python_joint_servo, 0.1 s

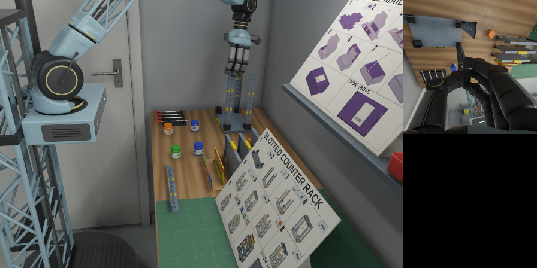R joints -26 39 4 78 -10 75 121, 711 305 1101, -13 -21 -97, 4 -98 21, 0, tips 0 -11 175, 30 -8 173, 0 8 179, -30 -8 172. Torso joints 547. Base. Camera 349 -1068 1509, 15 88 -45, 99 -15 3
arm.servo_j([-0.448, 0.688, 0.063, 1.369, -0.171, 1.313, 2.106])
arm.gripper.move(0.000)
arm.move_thumb(0.000, -0.011, 0.175)
arm.move_index(0.030, -0.008, 0.173)
arm.move_middle(0.000, 0.008, 0.179)
arm.move_ring(-0.030, -0.008, 0.172)
torso.move(0.547)
base.move(0.000, 0.000, 0.000)

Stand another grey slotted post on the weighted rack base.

arm.servo_j([-0.448, 0.688, 0.063, 1.370, -0.170, 1.311, 2.106])
arm.move_thumb(0.000, 0.003, 0.169)
arm.move_index(0.030, -0.007, 0.173)
arm.move_middle(0.000, -0.017, 0.167)
